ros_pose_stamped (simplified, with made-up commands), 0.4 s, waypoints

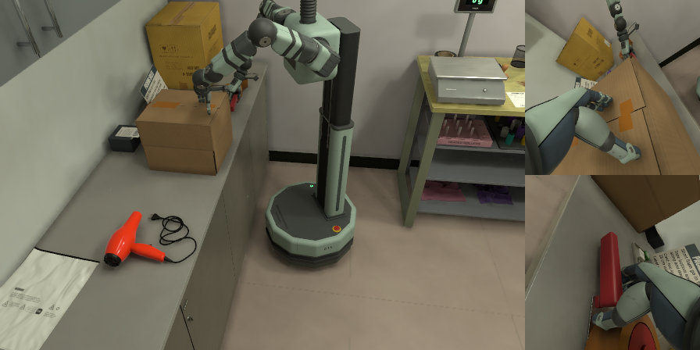R 311 -385 819, 4 -8 -100, 87 50 0, 53, tips 8 5 104, 17 75 105, 4 67 105, -11 65 102. L 507 57 1064, 0 -3 -100, 4 100 -3, 81, tips 13 9 102, 18 -89 104, 4 -90 106, -11 -90 102. Base. Camera 653 1514 1895, -19 -74 -64, -96 28 -4
right_pose: {position: {x: 0.3109, y: -0.3845, z: 0.8187}, orientation: {x: 0.501, y: 0.864, z: -0.024, w: 0.036}}
right_gripper: {position: 0.0534}
right_thumb: {thumb_x: 0.0079, thumb_y: 0.0047, thumb_z: 0.1039}
right_index: {index_x: 0.0174, index_y: 0.0746, index_z: 0.1051}
right_middle: {middle_x: 0.0036, middle_y: 0.0667, middle_z: 0.1054}
right_ring: {ring_x: -0.0110, ring_y: 0.0649, ring_z: 0.1019}
left_pose: {position: {x: 0.5066, y: 0.0572, z: 1.0636}, orientation: {x: 0.018, y: 1.000, z: -0.016, w: 0.002}}
left_gripper: {position: 0.0806}
left_thumb: {thumb_x: 0.0130, thumb_y: 0.0090, thumb_z: 0.1023}
left_index: {index_x: 0.0177, index_y: -0.0890, index_z: 0.1043}
left_middle: {middle_x: 0.0036, middle_y: -0.0897, middle_z: 0.1056}
left_ring: {ring_x: -0.0106, ring_y: -0.0897, ring_z: 0.1021}
base: {forward: 0.0000, left: 0.0000, turn_left: 0.000}

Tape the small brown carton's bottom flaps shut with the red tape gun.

right_pose: {position: {x: 0.3119, y: -0.3844, z: 0.8185}, orientation: {x: 0.501, y: 0.865, z: -0.024, w: 0.036}}
right_gripper: {position: 0.0640}
right_thumb: {thumb_x: 0.0125, thumb_y: 0.0018, thumb_z: 0.1041}
right_index: {index_x: 0.0174, index_y: 0.0790, index_z: 0.1051}
right_middle: {middle_x: 0.0036, middle_y: 0.0757, middle_z: 0.1054}
right_ring: {ring_x: -0.0110, ring_y: 0.0759, ring_z: 0.1019}
left_pose: {position: {x: 0.5073, y: 0.0581, z: 1.0562}, orientation: {x: 0.018, y: 1.000, z: -0.019, w: -0.001}}
left_thumb: {thumb_x: 0.0100, thumb_y: 0.0061, thumb_z: 0.1025}
left_index: {index_x: 0.0179, index_y: -0.0890, index_z: 0.1043}
left_middle: {middle_x: 0.0037, middle_y: -0.0902, middle_z: 0.1059}
left_ring: {ring_x: -0.0107, ring_y: -0.0898, ring_z: 0.1021}
base: {forward: 0.0000, left: -0.0002, turn_left: 0.000}
